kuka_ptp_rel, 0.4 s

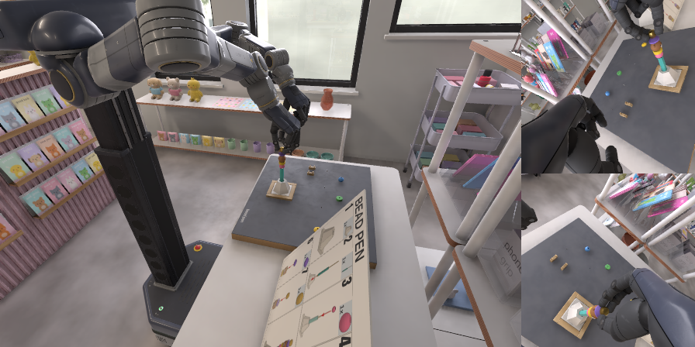R joints 10 106 -110 99 75 -66 90, 451 20 191, -17 -1 -99, 98 7 -17, 9, tips 15 35 124, 24 59 125, 7 59 125, -10 42 60, -22 41 54. L joints 75 87 -103 111 81 -42 3, 447 233 166, 0 0 -100, -82 57 0, 18, tips 17 -24 106, 17 -70 108, 6 -43 74, -10 -40 66, -22 -39 60. Torso joints 698. Base. Camera 602 -642 577, -26 78 -58, 96 29 -4

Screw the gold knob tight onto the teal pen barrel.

R: PTP_REL {A1 -11.18, A2 -2.40, A3 -0.25, A4 -12.48, A5 10.96, A6 -21.62, A7 40.34}
R: GRIP(0.0)
R: SET_thumb({thumb_x 1.0, thumb_y 1.0, thumb_z 0.0})
R: SET_ring({ring_x 0.0, ring_y -0.2, ring_z -1.0})
L: PTP_REL {A1 -0.10, A2 0.13, A3 0.14, A4 0.08, A5 0.03, A6 -0.12, A7 0.19}
L: GRIP(17.9)
SET_torso({t1 -0.9})
